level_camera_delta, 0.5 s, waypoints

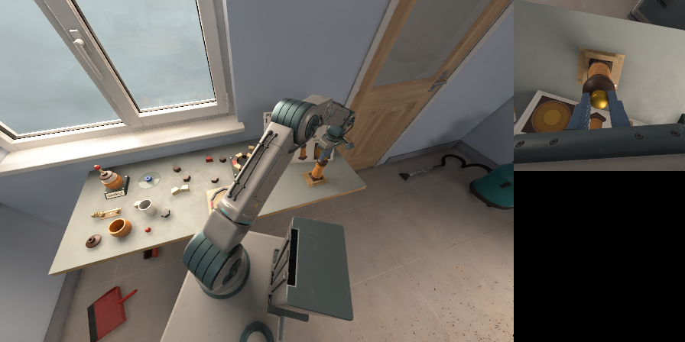R 331 615 577, 0 100 0, -86 0 -50, 24. Base. Head -78 52. Camera 791, 0 78 62, 100 0 0

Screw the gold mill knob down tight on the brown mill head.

R500501501500634500476 B500500500
